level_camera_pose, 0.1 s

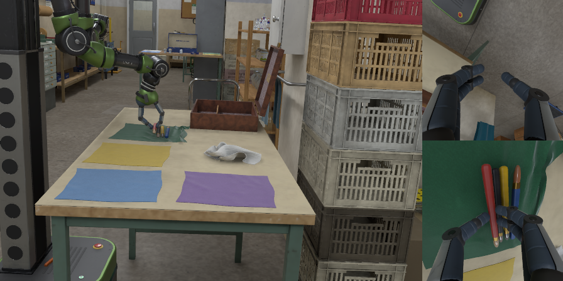R -212 404 1810, 26 96 -1, 96 -26 7, 10, tips 0 -13 144, 12 13 145, -12 14 145. L -561 240 2397, 12 99 -3, -50 9 86, 30, tips 0 24 146, 12 -23 147, -12 -23 147. Base. Camera 1286, 1 25 97, 100 -5 0
R447601703526596499596474507010t500500500i500500500m500500500 L360560849512599497450509586030t500500500i500500500m500500500 B500500500

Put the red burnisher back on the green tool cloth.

R447602703526596499596474507000t500506498i500494498m500495498
